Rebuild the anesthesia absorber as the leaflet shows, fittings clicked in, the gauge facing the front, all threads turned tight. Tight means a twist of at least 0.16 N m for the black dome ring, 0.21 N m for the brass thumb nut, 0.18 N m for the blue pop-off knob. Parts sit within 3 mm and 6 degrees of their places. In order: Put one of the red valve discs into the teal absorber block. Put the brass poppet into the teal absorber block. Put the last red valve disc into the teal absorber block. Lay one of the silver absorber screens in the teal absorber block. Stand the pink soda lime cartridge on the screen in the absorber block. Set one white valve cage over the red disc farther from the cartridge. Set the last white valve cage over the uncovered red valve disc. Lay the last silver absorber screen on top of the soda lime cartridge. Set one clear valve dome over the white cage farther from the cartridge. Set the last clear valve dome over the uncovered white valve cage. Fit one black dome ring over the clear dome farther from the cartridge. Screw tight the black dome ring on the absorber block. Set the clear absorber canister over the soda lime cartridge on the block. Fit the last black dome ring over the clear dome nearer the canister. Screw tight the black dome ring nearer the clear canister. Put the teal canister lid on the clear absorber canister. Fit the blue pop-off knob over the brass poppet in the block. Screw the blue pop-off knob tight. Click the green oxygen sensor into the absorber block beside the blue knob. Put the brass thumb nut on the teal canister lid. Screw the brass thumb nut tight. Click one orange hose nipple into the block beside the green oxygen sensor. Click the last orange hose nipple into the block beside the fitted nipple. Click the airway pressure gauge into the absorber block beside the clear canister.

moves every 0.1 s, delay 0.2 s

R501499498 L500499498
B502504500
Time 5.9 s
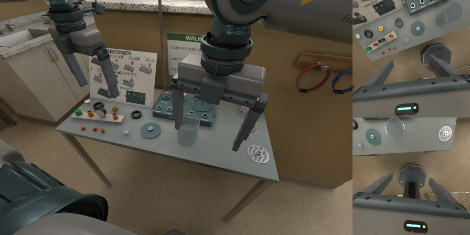C545 R519571306500600500590500456128e602519299 L440571352500600500590500456128e366508310 E526545

B507515500
R499500500 B515529499
B521541499
B524548499
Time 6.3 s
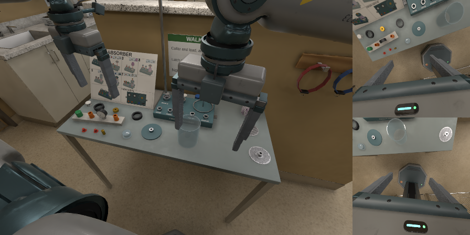C545 R519571306500600500590500456128e602519299 L439570352499600501590501456128e366509310 E526545

L498501502 B524549499
B522544499
B517535500
B510522500
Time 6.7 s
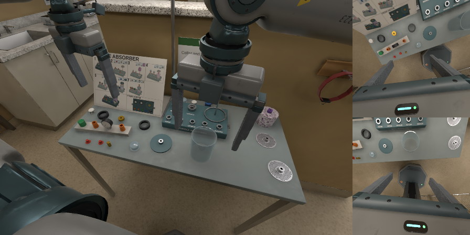C545 R519572306500600499590499456128e604519295 L440571352500600499590500456128e369508306 E526545

B505509501
B506509509
B513521523
B521535535
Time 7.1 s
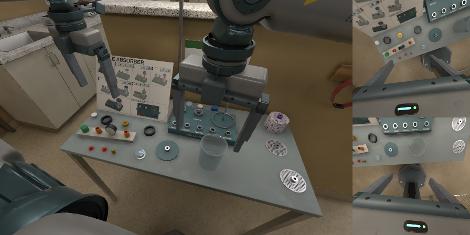C545 R520571305500600500590500456128e604519297 L441571351500600500590500456128e368508309 E526545

B526545543
B528549547
B526546544
B521536536
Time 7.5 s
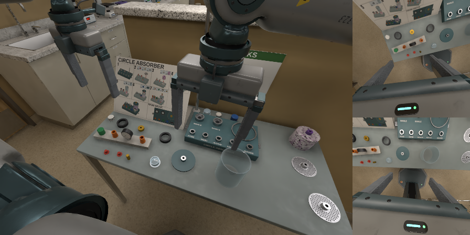C545 R519572306500600499590500456128e604519294 L439571352500600500590500456128e369508309 E526545

B513523524
B505509511
hold
hold
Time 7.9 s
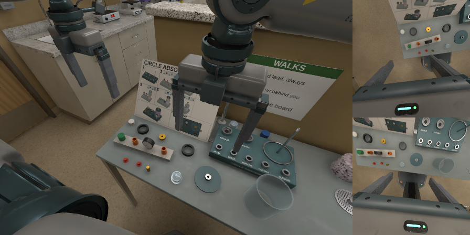C545 R520571305501600499590499456128e605519296 L441571351500600500590499456128e369508308 E526545

hold
R497500502
hold
hold
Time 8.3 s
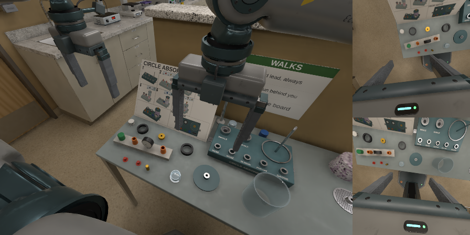C545 R519571306500600500590500456128e602519299 L440570352500600500590500455128e366508310 E526545

hold
hold
hold
hold
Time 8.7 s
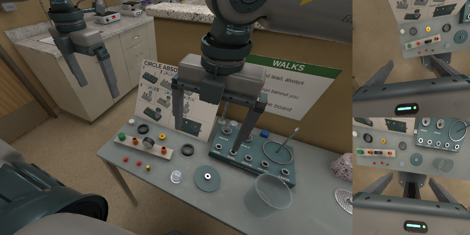C545 R519571306500600500590500456128e602519299 L440571352500600500590500456128e367508310 E526545

hold
hold
L501499498
R501500498e501500501 Le500498502
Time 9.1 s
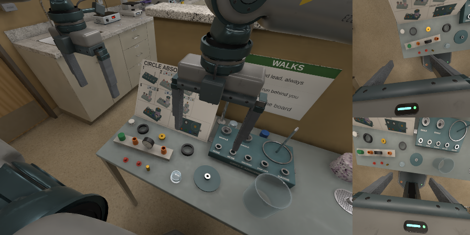C545 R519571306500600500590500456128e602519298 L440571352500600500590500456128e367508310 E526545

Re501498502 Le499496503
Re501497503 Le499494504
Re501496504 Le498493505
Re501495504 Le498493505
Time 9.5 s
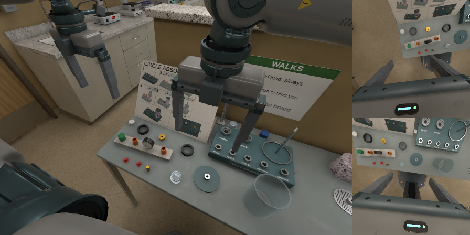C545 R519573306500600500590500456128e602520299 L440572352500600500590500456128e366509310 E526545

Re501494504 L500500498e498491506
Re501494504 Le498490506
Re501493504 Le498489506
Re501493504 Le498489506
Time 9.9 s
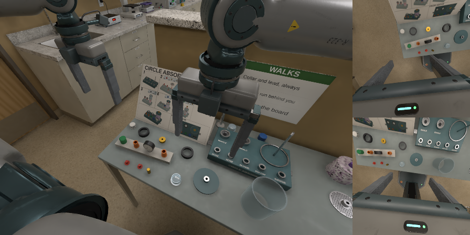C545 R519579306500600500590500456128e603524300 L440578352500600500590500455128e366512311 E526545

Re501493504 Le498489506
Re501493504 Le498488507
Re501492504 Le498487507
Re501492504 Le498486507
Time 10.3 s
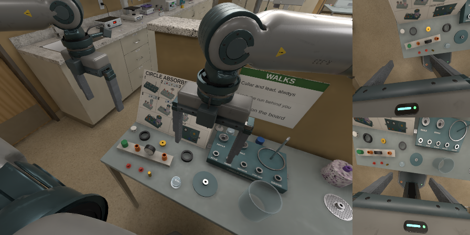C545 R519586306500600500590500456128e603529301 L440585352500600500590500456128e365516313 E526545

Re501492504 Le499486507
Re501492504 Le499486507
Re501492503 Le499485507
Re501491503 Le500484507
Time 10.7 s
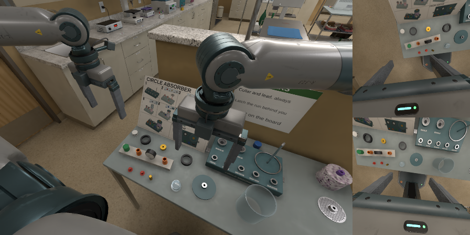C545 R519595306500600500590500456128e603535302 L440594352500600500590500456128e364521314 E526545

Re501492503 Le500483507
Re501491503 Le500483507
Re500492502 Le501482507
Re500492502 Le501483506
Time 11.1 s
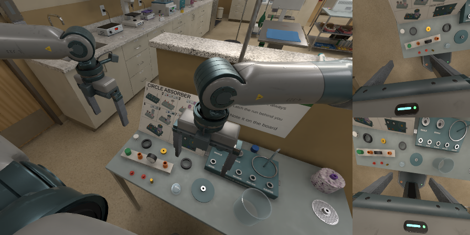C545 R519605306500600500590500456128e604541303 L440604352500600500590500456128e364525316 E526545

R501499498e500494501 L500498498e501485505
Re500495501 Le501488504
hold
Re500497500 Le502493503
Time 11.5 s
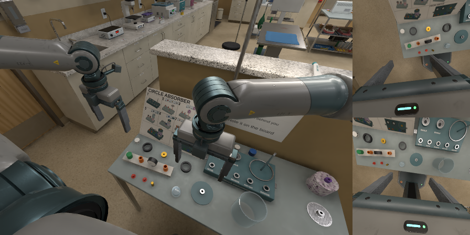C545 R519613306500600500590500456128e604547304 L440612351500600500590500455128e364528318 E526545

R500498499
hold
hold
hold
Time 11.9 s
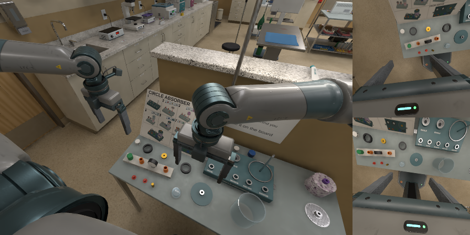C545 R519616305500600500590500456128e604548304 L440615351500600500590500455128e364529319 E526545

E494502
E473510
E443522
E417533
E409536
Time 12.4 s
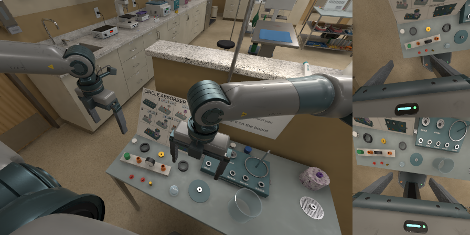C546 R515615307500600500592500461128e599548310 L433615348500600500592500461128e359528311 E523546

E424530
L501498499
hold
hold
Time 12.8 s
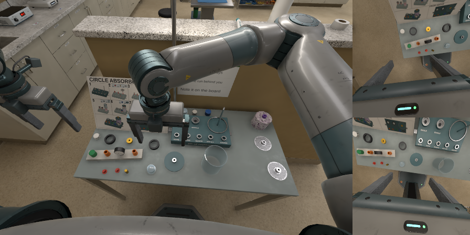C554 R488613308500600500600500495128e566545340 L397612319500600500600500495128e340526259 E503554

hold
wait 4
L501499498
L500501497500499500500
L498503496500498500500e498503498
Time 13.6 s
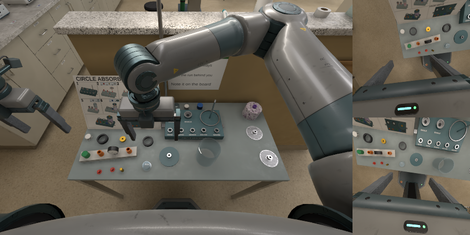C555 R485612308500600500600500499128e561545343 L393612315500600500600500499128e339525252 E500555

L497505495500497500500e497506496
L496507493500497500500e497506494
L496509492500496500500e497509493
L496512490500495500500e496513491
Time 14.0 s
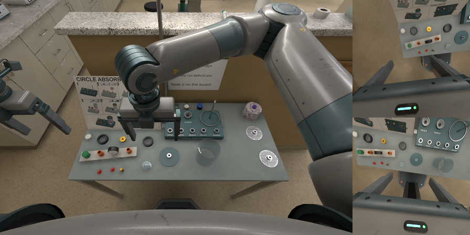C555 R485613308500600500600500499128e561545343 L392614314500600500600500501128e339527251 E500555

L496514490499495499500e496517492
L497517489499494499500
L498519488499494499500e496523492
L501521488499494499500e496525493
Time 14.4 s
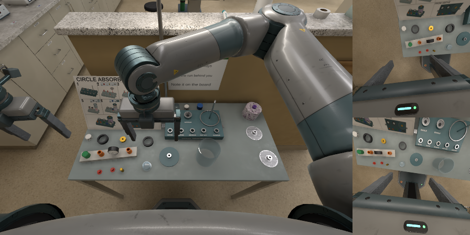C555 R485613308500600500600500499128e561545343 L391618311501600499600499506128e337531248 E500555

L504523488499495498500e496529493
L507525489499495498500e496532495
L510526490499496498500e497536498
L513527491499496498500e498538501
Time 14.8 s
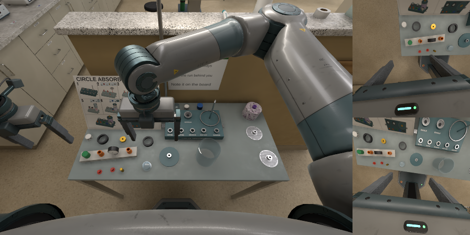C555 R485613308500600500600500499128e562545343 L391625308503600498599497513128e336538246 E500555

Re500502499 L517527492499497498500e499540503
L520527494499498498500e500540507
L524526496499499498500e501538511
L526526497499501498500e503537515
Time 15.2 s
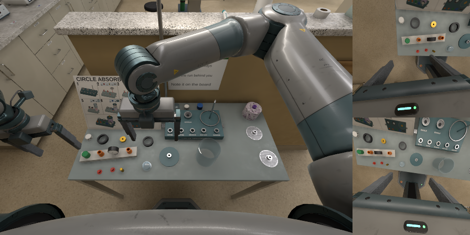C555 R485613308500600500600500499128e562545343 L395634306506600497598495517128e335549245 E500555

L529524499e504535519
L529522499500502499500e506531521
L529520500500503499500e507526524
L529518501500504500500e508524527
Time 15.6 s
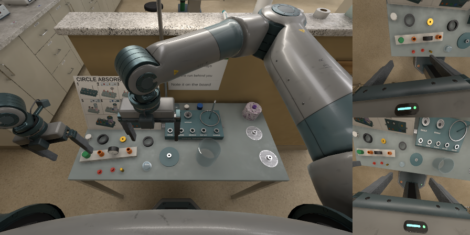C555 R485613308500600500600500499128e562546344 L403643305508600496598493517128e336561249 E500555

L528516502501505501500e509521529
L527514503501505501500e510518530
L525512503501505502500e510516530
L523510503501505502500e509511529
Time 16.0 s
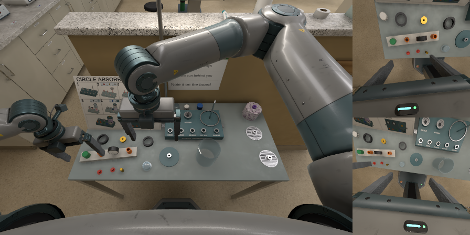C555 R485613308500600500600500499128e561546343 L412649306508600496599493513128e339569257 E500555

L521508503502505502500e510508528
L518506503502505502500e509504526
L515505503502505503500e509503525
L513504503501504503500e509503524
